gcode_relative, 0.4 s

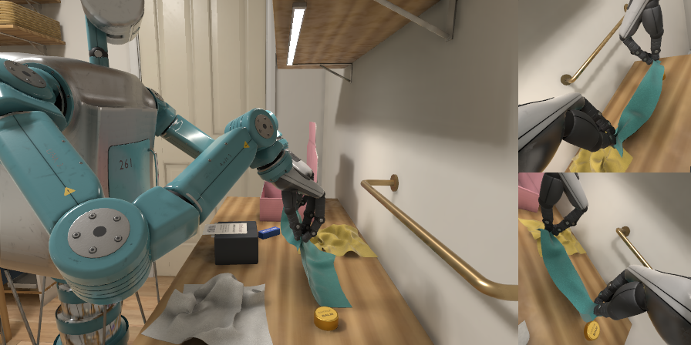R 526 -114 152, 1 0 -100, 94 35 0, 0, tips 15 40 125, 22 52 126, 4 49 126. L 526 79 152, 1 0 -100, -93 38 -1, 0, tips 14 -36 125, 22 -49 125, 4 -47 125. Base. Camera 480 -686 378, -6 98 -19, 100 6 0

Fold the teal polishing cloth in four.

T1 G91 G1 X-8.8 Y-1.8 Z29.2
T2 G91 G1 X-8.5 Y-0.2 Z28.3 A0.3 B0.1 C1.7 S0.0
